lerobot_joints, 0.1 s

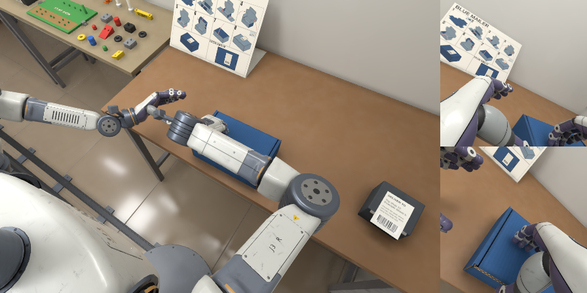R joints 72 14 -89 105 38 -90 87, 500 49 885, -5 -1 -100, 100 5 -5, 78, tips 15 1 124, 21 93 125, 4 93 125, -12 93 122, -27 94 107. L joints 53 70 -94 115 109 33 28, 528 187 923, 40 -87 -27, -91 -35 -21, 96, tips 15 12 123, 21 -106 124, 4 -106 126, -13 -107 122, -28 -103 103. Torso joints 685. Base. Camera 177 -250 1588, 40 31 -86, 55 -83 -5
{"right_j1.pos": 72.1, "right_j2.pos": 14.4, "right_j3.pos": -88.7, "right_j4.pos": 105.3, "right_j5.pos": 38.3, "right_j6.pos": -90.2, "right_j7.pos": 86.9, "right_grip.pos": 81, "right_thumb_x.pos": 14.7, "right_thumb_y.pos": 0.5, "right_thumb_z.pos": 124.0, "right_index_x.pos": 21.4, "right_index_y.pos": 93.3, "right_index_z.pos": 124.9, "right_middle_x.pos": 4.1, "right_middle_y.pos": 93.0, "right_middle_z.pos": 125.1, "right_ring_x.pos": -12.5, "right_ring_y.pos": 92.8, "right_ring_z.pos": 121.6, "right_little_x.pos": -27.3, "right_little_y.pos": 93.7, "right_little_z.pos": 107.3, "left_j1.pos": 53.1, "left_j2.pos": 69.8, "left_j3.pos": -94.3, "left_j4.pos": 115.0, "left_j5.pos": 108.7, "left_j6.pos": 32.8, "left_j7.pos": 28.3, "left_grip.pos": 100, "left_thumb_x.pos": 14.8, "left_thumb_y.pos": 12.0, "left_thumb_z.pos": 123.1, "left_index_x.pos": 20.7, "left_index_y.pos": -105.6, "left_index_z.pos": 124.2, "left_middle_x.pos": 3.7, "left_middle_y.pos": -106.3, "left_middle_z.pos": 125.6, "left_ring_x.pos": -12.5, "left_ring_y.pos": -107.0, "left_ring_z.pos": 121.8, "left_little_x.pos": -27.8, "left_little_y.pos": -103.1, "left_little_z.pos": 102.9, "t1.pos": 684.8, "forward.pos": 0.0, "left.pos": 0.0, "turn_left.pos": 0.0}

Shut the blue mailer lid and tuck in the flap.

{"right_j1.pos": 74.6, "right_j2.pos": 14.2, "right_j3.pos": -87.0, "right_j4.pos": 106.0, "right_j5.pos": 41.6, "right_j6.pos": -91.9, "right_j7.pos": 86.3, "right_grip.pos": 81, "right_thumb_x.pos": 14.7, "right_thumb_y.pos": 0.2, "right_thumb_z.pos": 124.7, "right_index_x.pos": 21.5, "right_index_y.pos": 93.5, "right_index_z.pos": 124.8, "right_middle_x.pos": 4.2, "right_middle_y.pos": 92.7, "right_middle_z.pos": 125.2, "right_ring_x.pos": -12.4, "right_ring_y.pos": 93.1, "right_ring_z.pos": 121.6, "right_little_x.pos": -27.3, "right_little_y.pos": 94.2, "right_little_z.pos": 107.1, "left_j1.pos": 53.0, "left_j2.pos": 69.7, "left_j3.pos": -94.3, "left_j4.pos": 114.8, "left_j5.pos": 108.5, "left_j6.pos": 32.9, "left_j7.pos": 28.5, "left_grip.pos": 100, "left_thumb_x.pos": 15.1, "left_thumb_y.pos": 11.8, "left_thumb_z.pos": 123.3, "left_index_x.pos": 20.6, "left_index_y.pos": -105.1, "left_index_z.pos": 123.9, "left_middle_x.pos": 3.7, "left_middle_y.pos": -106.4, "left_middle_z.pos": 125.6, "left_ring_x.pos": -12.8, "left_ring_y.pos": -106.3, "left_ring_z.pos": 121.7, "left_little_x.pos": -28.5, "left_little_y.pos": -104.5, "left_little_z.pos": 102.1, "t1.pos": 686.1, "forward.pos": 0.0, "left.pos": -0.1, "turn_left.pos": 0.0}
